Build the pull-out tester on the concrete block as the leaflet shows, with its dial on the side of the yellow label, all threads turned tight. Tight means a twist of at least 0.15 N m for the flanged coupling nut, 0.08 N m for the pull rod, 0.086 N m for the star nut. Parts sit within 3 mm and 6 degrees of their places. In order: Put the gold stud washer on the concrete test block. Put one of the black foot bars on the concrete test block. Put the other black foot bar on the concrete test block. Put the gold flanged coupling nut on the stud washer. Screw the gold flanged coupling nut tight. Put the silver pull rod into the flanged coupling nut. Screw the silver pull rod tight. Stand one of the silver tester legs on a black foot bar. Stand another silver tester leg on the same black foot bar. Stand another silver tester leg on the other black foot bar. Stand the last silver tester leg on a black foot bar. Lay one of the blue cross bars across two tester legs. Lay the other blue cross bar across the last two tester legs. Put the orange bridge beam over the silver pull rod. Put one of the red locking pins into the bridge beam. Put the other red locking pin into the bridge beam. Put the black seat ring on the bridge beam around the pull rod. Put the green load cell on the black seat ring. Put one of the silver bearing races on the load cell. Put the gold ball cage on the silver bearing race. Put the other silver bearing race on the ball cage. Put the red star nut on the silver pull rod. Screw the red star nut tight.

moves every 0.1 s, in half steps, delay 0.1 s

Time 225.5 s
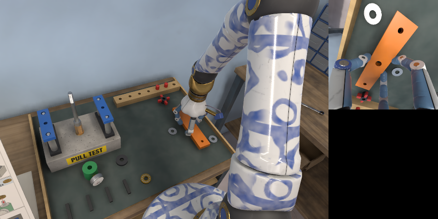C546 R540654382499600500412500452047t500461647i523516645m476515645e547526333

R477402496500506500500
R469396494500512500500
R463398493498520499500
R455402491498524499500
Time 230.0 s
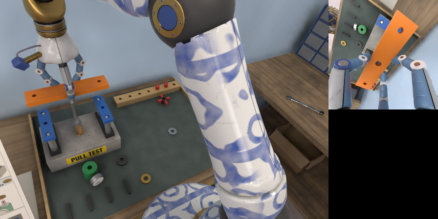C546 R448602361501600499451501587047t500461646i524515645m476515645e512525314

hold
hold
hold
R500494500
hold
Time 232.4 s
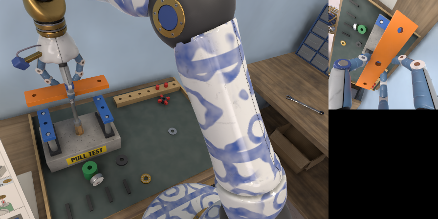C546 R448602361501600499451501587047t500461646i524515645m476515645e512525314

R500498500
R500496500
hold
hold
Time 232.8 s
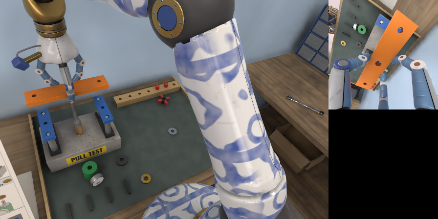C546 R448602361501600499451501587047t500461646i524515645m476515645e512525314

hold
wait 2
R500494500
R501494498
hold
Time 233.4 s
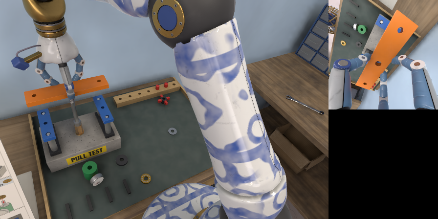C546 R448601361501600499451501587047t500461646i524515645m476515645e512525313

R501500498
R500504500
R500508500
R502510501
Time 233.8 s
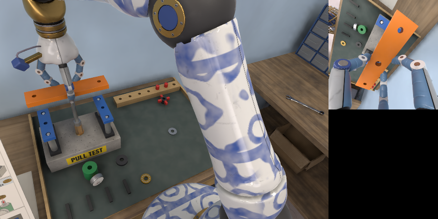C546 R448602361501600499451501587047t500461646i524515645m476515645e512525314

R500498500
hold
hold
hold
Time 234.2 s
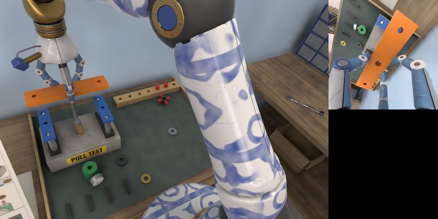C546 R448602361501600499451501587047t500461646i524515645m476515645e512525314

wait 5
R502498501
R503496499
R501496498
R498494499
hold
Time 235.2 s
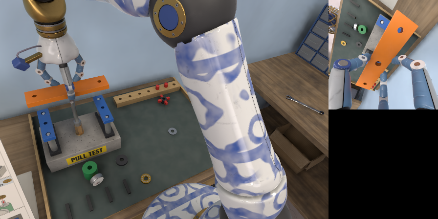C546 R448602360501600499451501587047t500461646i524515645m476515645e512525313

R498496499
R498500499
hold
R500500500
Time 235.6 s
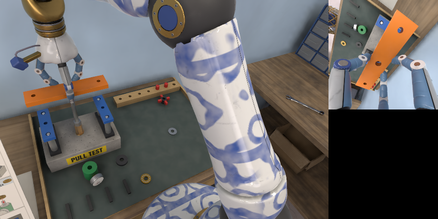C546 R447602360501600499451501587047t500461646i524515645m476515645e511525313

R503500499
R503502499
hold
hold
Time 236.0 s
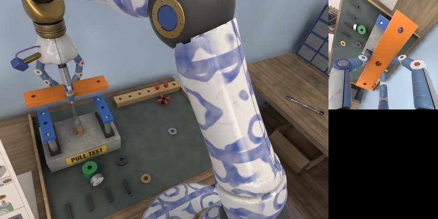C546 R448602360501600499451501587047t500461646i524515645m476515645e512525313

R501500503
R501498503
R501498503
R501496503
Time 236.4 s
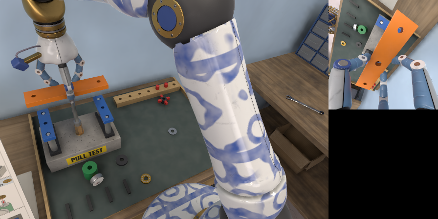C546 R448602361501600499451501587047t500461646i524515645m476515645e512525314

R503494504
R503496502
R503500499
hold
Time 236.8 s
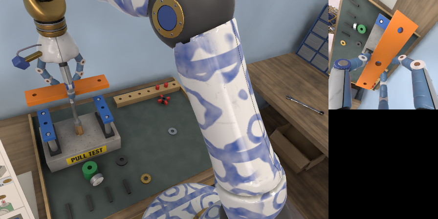C546 R448602361501600499451501587047t500461646i524515645m476515645e512525314

R501500498
R498502499
R498500499
R499500497
R500496496
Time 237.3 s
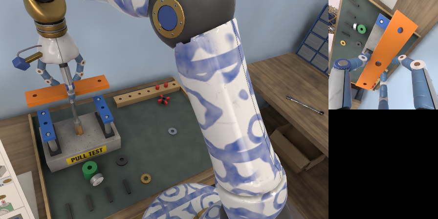C546 R448602361501600499451501587047t500461646i524515645m476515645e512525314

R502496497
hold
R501494498
hold
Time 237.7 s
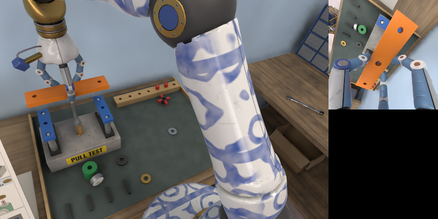C546 R448602360501600499451501587047t500461646i524515645m476515645e512525313

R501498498
hold
R500500500
R500500500
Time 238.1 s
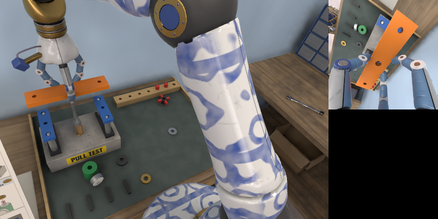C546 R448602360501600499451501587047t500461646i524515645m476515645e512524313

R500502500
hold
R501500498
R501502498
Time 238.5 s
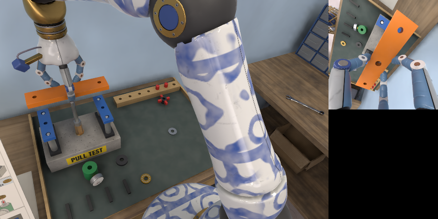C546 R448602360501600499451501587047t500461646i524515645m476515645e512525313

hold
R502500501
R502500501
R501502498502500501500
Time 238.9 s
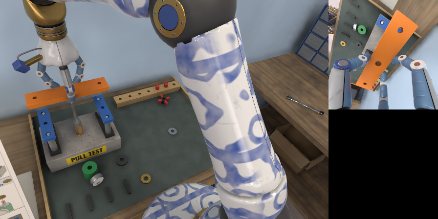C546 R448603360501600499451501587047t500461646i524515645m476515645e512525313

R501502498
R500500500
R500500500502500501500
R500500500
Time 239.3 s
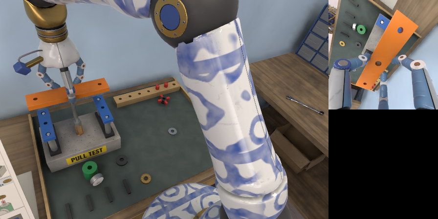C546 R448604360500600500451500587047t500461646i524515645m476515645e512524313

R501500498
R500502500
R500502500502500501500
hold
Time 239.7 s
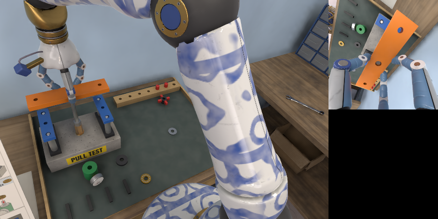C546 R448604360500600501451499587047t500461646i524515645m476515645e512524313

R503500499
R502502501501500503500
hold
R501500498502500501500
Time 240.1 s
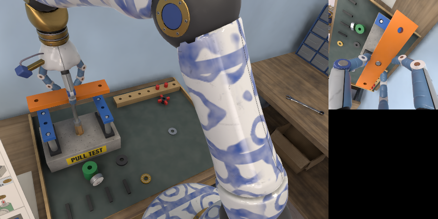C546 R448605360499600502451498587047t500461646i524515645m476515645e513524312

hold
R500500500
R500500500502500501500
R500502500
